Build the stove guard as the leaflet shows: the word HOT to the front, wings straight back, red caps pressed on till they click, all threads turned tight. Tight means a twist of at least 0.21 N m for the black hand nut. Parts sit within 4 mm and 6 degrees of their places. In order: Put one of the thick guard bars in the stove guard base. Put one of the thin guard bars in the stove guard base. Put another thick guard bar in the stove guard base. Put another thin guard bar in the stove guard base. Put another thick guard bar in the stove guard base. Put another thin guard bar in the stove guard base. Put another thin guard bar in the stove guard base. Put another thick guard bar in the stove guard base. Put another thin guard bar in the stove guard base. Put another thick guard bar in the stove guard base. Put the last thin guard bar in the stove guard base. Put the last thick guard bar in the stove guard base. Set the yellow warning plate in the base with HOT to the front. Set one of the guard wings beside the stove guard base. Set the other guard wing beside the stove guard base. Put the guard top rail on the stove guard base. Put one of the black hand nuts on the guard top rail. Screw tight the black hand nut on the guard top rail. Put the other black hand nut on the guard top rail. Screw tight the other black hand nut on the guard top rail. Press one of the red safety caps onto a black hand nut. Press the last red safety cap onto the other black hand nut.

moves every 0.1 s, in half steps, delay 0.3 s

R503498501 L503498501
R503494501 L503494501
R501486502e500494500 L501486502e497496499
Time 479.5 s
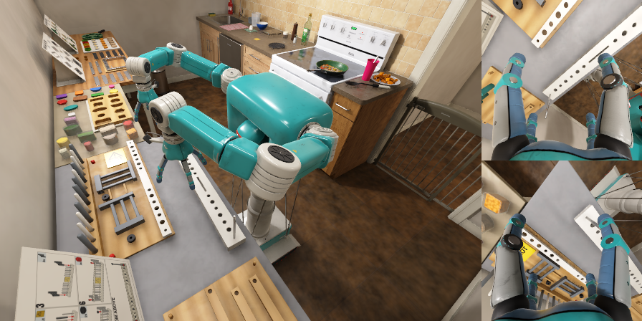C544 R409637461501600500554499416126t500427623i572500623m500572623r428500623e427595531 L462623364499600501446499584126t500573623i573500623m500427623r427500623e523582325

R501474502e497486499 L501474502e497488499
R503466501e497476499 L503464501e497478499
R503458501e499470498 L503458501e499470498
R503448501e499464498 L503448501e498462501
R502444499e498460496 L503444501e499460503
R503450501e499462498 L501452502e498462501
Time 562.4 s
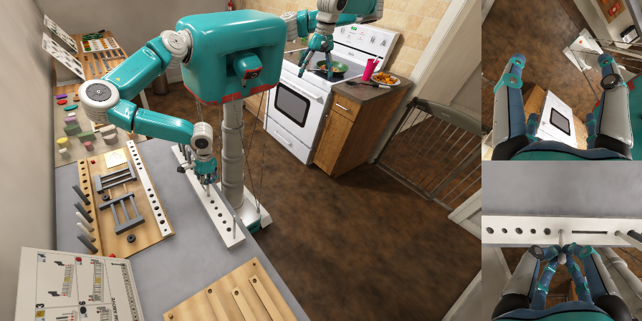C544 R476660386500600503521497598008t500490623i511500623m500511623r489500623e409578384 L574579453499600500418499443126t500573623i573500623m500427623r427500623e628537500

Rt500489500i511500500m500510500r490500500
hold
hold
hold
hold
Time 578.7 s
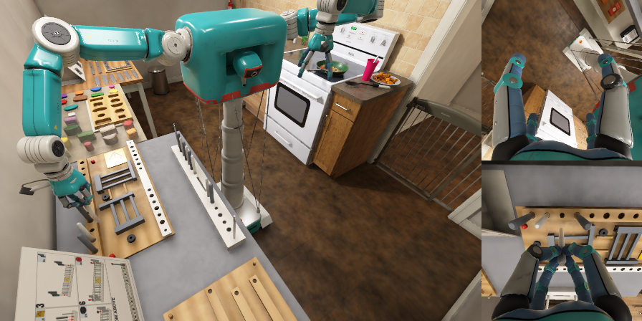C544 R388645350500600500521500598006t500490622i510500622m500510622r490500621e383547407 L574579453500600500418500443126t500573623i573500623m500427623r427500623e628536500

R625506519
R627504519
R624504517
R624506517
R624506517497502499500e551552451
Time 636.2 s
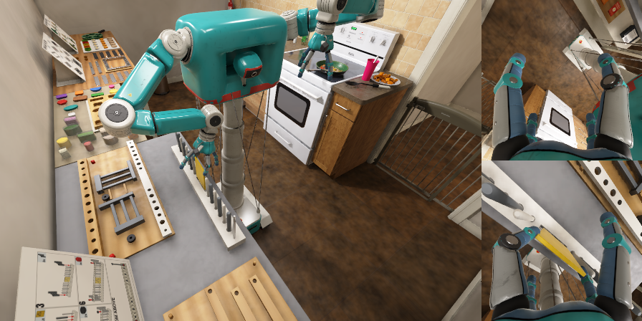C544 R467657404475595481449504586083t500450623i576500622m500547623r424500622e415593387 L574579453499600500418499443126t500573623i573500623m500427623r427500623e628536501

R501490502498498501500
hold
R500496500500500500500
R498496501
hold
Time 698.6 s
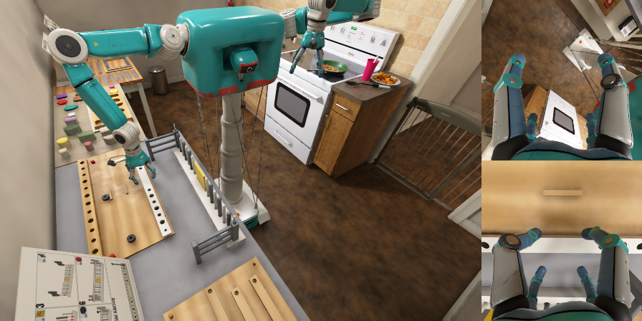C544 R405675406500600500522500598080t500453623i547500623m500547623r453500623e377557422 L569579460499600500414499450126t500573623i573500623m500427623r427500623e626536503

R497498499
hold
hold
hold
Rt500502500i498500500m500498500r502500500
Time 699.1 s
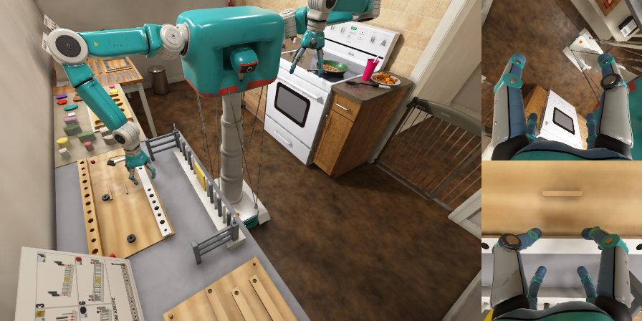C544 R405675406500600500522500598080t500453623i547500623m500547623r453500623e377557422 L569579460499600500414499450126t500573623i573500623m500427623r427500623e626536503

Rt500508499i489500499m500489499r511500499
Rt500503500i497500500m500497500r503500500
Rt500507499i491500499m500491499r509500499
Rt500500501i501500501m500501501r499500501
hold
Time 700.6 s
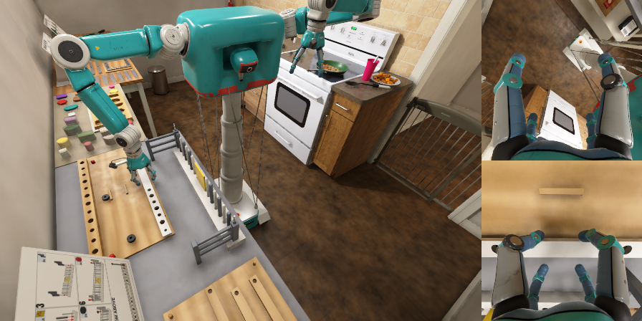C544 R405679407500600500522500598070t500458623i541500623m500541623r459500624e377560421 L569579460499600500414499450126t500573623i573500623m500427623r427500623e626536503

hold
hold
Rt500504500i496500500m500496500r504500500
Rt500505500i495500500m500495500r505500500
Rt500505500i495500500m500495500r505500500
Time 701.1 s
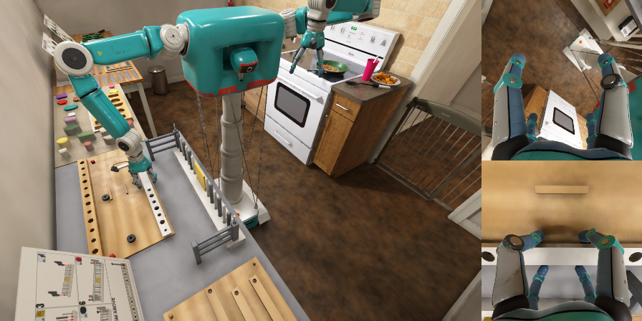C544 R405683407501600500522499598070t500458623i541500623m500541623r459500624e379563419 L569579460499600500414499450126t500573623i573500623m500427623r427500623e626536503

Rt500506500i494500500m500495500r506500500
Rt500506500i494500500m500495500r506500500
Rt500506500i494500500m500494500r506500500
Rt500506500i494500500m500494500r506500500
Rt500506500i494500500m500494500r506500500
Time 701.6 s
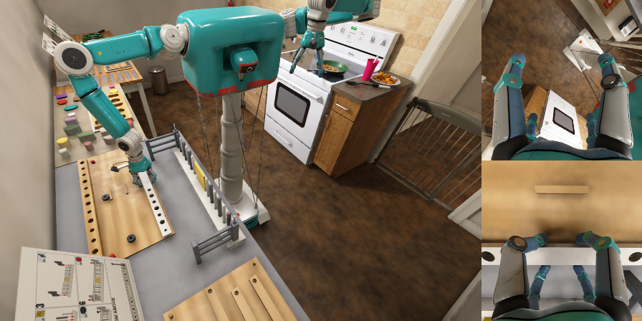C544 R405683407501600501522499598059t500464624i536500624m500536623r464500624e379563419 L569579460499600500414499450126t500573623i573500623m500427623r427500623e626536503

Rt500500499i499500500m500494500r506500500
Rt500506498i491500497m500491497r509500497
R501498502t500516493i478500490m500478491r522500490
Rt500526489i466500482m500468483r532500482
Rt500526487i465500480m500467481r533500480
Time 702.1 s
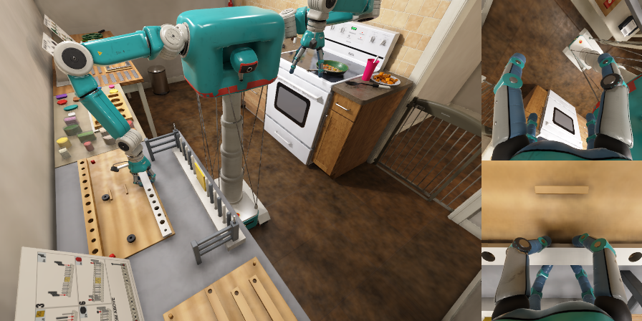C544 R405683407501600500522499597047t500469624i530500624m500530624r471500624e379563419 L569579460499600500414499450126t500573623i573500623m500427623r427500623e626536503

Rt500525488i466500481m500468482r533500481
hold
Rr532500482
hold
hold
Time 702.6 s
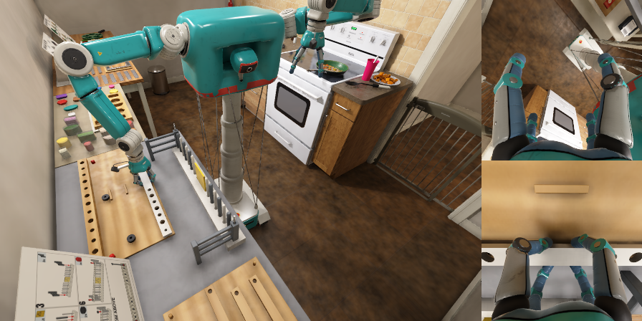C544 R405684407501600501522499598042t500472623i528500622m500527622r473500622e379563419 L569579460499600500414499450126t500573623i573500623m500427623r427500623e626536503

hold
hold
R501494502
hold
hold
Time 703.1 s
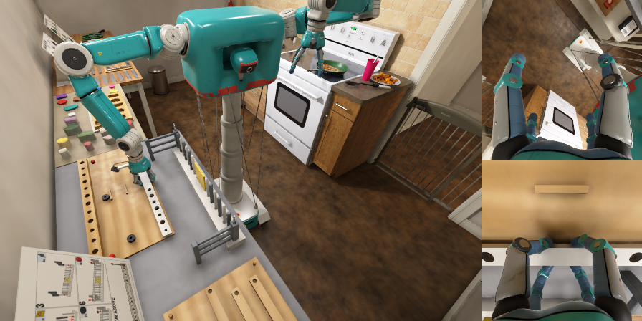C544 R405684407501600501522499598042t500472623i528500622m500527622r473500622e379563419 L569579460499600500414499450126t500573623i573500623m500427623r427500623e626536503

hold
R499472503
R499446503
R500420500
R501400502
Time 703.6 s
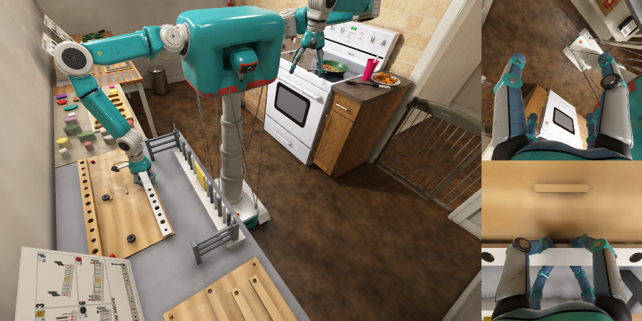C544 R405683407501600501522499598042t500472623i528500622m500527622r473500622e379563419 L569579459499600500414499450126t500573623i573500623m500427623r427500623e626536503

R501388502
R502390504
R511394500
R526400496
R559432491500502500500
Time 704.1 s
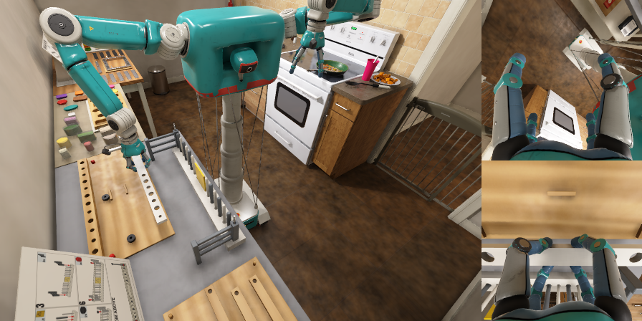C544 R405658407500600500522500598042t500472623i528500622m500527622r473500622e374546429 L569579460499600500414500450126t500573623i573500623m500427623r427500623e626536503

R589464485
R604486480i467499481m501468482r532499482
R606494479500502500500i467499481m501468482r532499482
R607496481i467499481m501468482r532499482
R605496482i467499481m501468482r532499482e553546419
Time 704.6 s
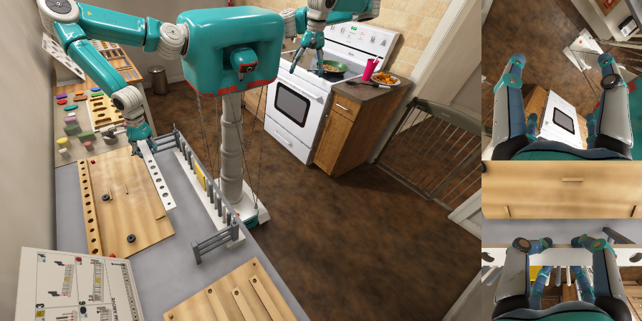C544 R420640405500600500523500597042t500472623i528500622m500527622r473500622e373538435 L569579460500600500414499450126t500573623i573500623m500427623r427500623e626536503

R607496481498502501500i467499482m501468482r532499482
R606496484i467499482m501468482r532499482
R595500493i467499481m501468482r532499482
R581502503499502498500i467498481m501468482r532498482
R560502514i467498481m501468482r532498482
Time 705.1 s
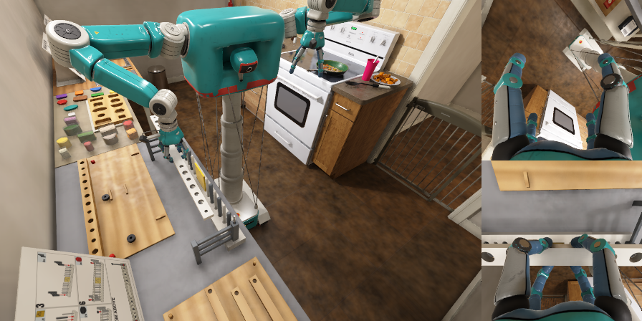C544 R447640400500600500524500597042t500472623i528500622m500527622r473500622e386551413 L569579460500600500414499450126t500573623i573500623m500427623r427500623e626536503

R540502518i467498482m501468482r532498482
R519500514i467498482m501468482r532498482
Ri467498482m501468482r532498482
Ri467498481m501468482r532498482
Ri467498481m501468482r532498482
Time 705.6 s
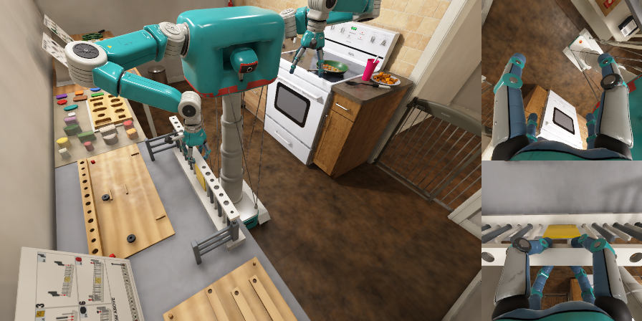C544 R467642401500600500525500597042t500472623i528500622m500527622r473500622e400560402 L569579460499600500414499450126t500573623i573500623m500427623r427500623e626536503

Ri467498482m501468482r532498482
R501496502i467498482m501468482r532498482
Ri467498482m501468482r532498482
Ri467498481m501468482r532498482
Ri467498481m501468482r532498482
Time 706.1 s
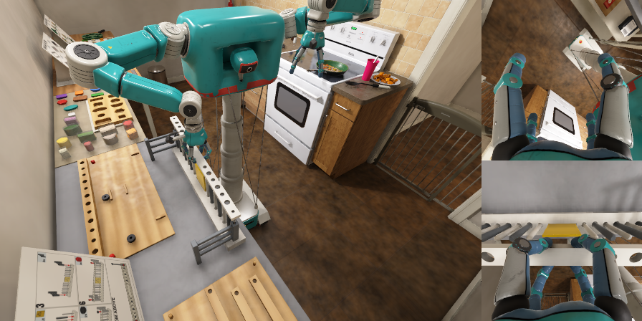C544 R467642401500600500525500597042t500472623i528500622m500527622r473500622e400560401 L569579459499600500414499450126t500573623i573500623m500427623r427500623e626536503

Ri467498482m501468482r532498482
Ri467498482m501468482r532498482
Ri467498482m501468482r532498482
Ri467498482m501468482r532498482
R498498501i467498481m501468482r532498482
Ri467498481m501468482r532498482
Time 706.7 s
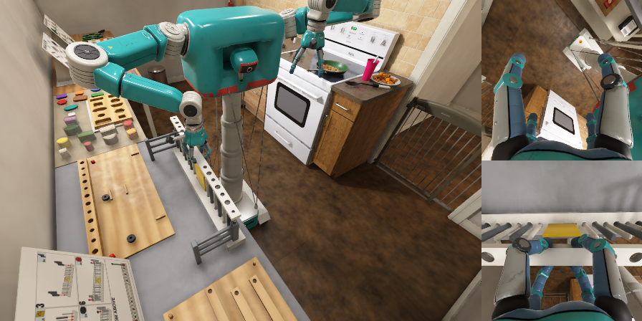C544 R467642401500600500525500597042t500472623i528500622m500527622r473500622e401560401 L569579459499600500414499450126t500573623i573500623m500427623r427500623e626536503

R499496503i467498482m501468482r532498482
Ri467498482m501468482r532498482
Ri467498482m501468482r532498482
R499498503i467497482m502468482r532497482
R499502503500498500500i467497482m502468482r532497482
R499506503i467497482m502468482r532497482e506500498
R498506501500496500500i467497482m502468482r532497482e506500498
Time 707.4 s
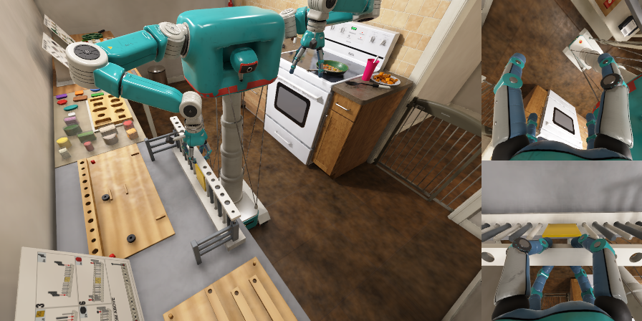C544 R467642401500600500525500597042t500472623i528500622m500527622r473500622e401560401 L569579459499600500414499450126t500573623i573500623m500427623r427500623e626536503

R498506501i467497482m502468482r532497482e504502498
R497508503i467497482m502468482r532497482
R499508503i467497482m502468482r532497482
R499506503i467497481m502468482r532497482
R499506503i467497481m502468482r532497482
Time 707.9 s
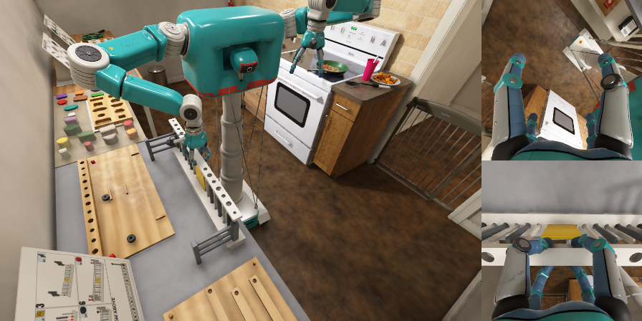C544 R467645401500600500523500597042t500472623i528500622m500527622r473500622e401561401 L569579459499600500414499450126t500573623i573500623m500427623r427500623e626536503

R501506502i467497481m502468482r532497482
R499506503i467497481m502468482r532497482
R498506501i467497481m502468482r532497482
R498506501i467497481m502468482r532497482
R499506503i467497481m502468482r532497482
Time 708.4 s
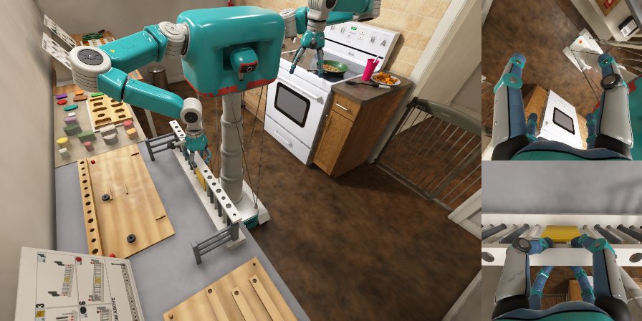C544 R467648402500600500523500597042t500472623i528500622m500527622r473500622e402563401 L569579459499600500414499450126t500573623i573500623m500427623r427500623e626536503

R501508502i467497481m502468482r532497482
R501508502i467497481m502468482r532497482
R499506503i467497481m502468482r532497482
R499506503i467497481m502468482r532497482
R499506503i467497481m502468482r532497482
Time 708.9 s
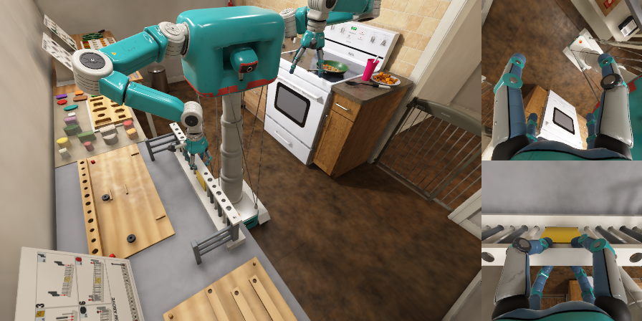C544 R467651401500600500523500597042t500472623i528500622m500527622r473500622e402565400 L569579459499600500414499450126t500573623i573500623m500427623r427500623e626536503

R498506501i467497481m502468482r532497482
R498508501i467497481m502468482r532497482
R499508503i467497481m502468482r532497482
R499506503i467497481m502468482r532497482
R499504503i467497481m502468482r532497482
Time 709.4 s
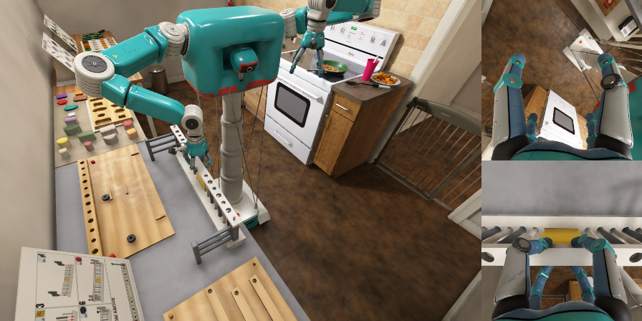C544 R467654401500600500523500597042t500472623i528500622m500527622r473500622e403566400 L569579459499600500414499450126t500573623i573500623m500427623r427500623e626536503

R499502503i467497482m502469483r532497483
Ri467497482m502469483r532497483
R499502503i467497482m502469483r532497483
Ri467497482m502469483r532497483
R498496501i467497482m502469483r532497483
R499496503i467497482m502469483r532497483
Ri467497482m502469483r532497483
Ri467497482m502469483r532497483
Ri467497482m502469483r532496483
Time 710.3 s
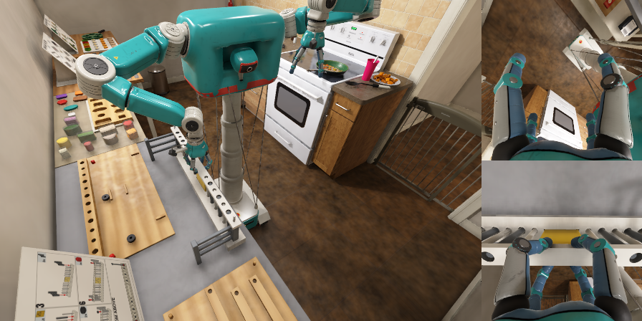C544 R467656401500600500523500597042t500472623i528500622m500527622r473500622e403568400 L569579460499600500414499450126t500573623i573500623m500427623r427500623e626536503

Ri467497482m502469483r532496483
R499498503t500519492i474498488m502475489r525498489
Rt500507498i490499497m501491497r509499497
Rt500499500i501500500m500501500r499500500
Rt500498500i502500500m500502500r498500500
Rt500497500i502500500m500502500r498500500
R499498503t500497500i503500500m500503500r497500500
Rt500493500i507500500m500508500r492500500
Rt500492500i508500500m500508500r492500500
Rt500496500i505500500m500505500r495500500
Ri502500500
Rt500501500
